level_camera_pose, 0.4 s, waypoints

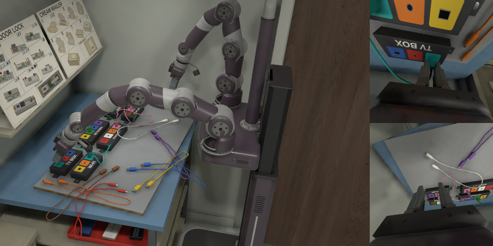R -9 867 1807, -25 97 8, -27 1 -96, 36. L -464 1000 1358, -47 87 14, -29 -1 -96, 15. Base. Camera 1074, 3 51 86, 100 -6 0
R498717702475597508473501404036 L384750589453587514471499404015 B500500500

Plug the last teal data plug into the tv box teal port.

R497720701478597505482500402036 L384751590453587514471500404030
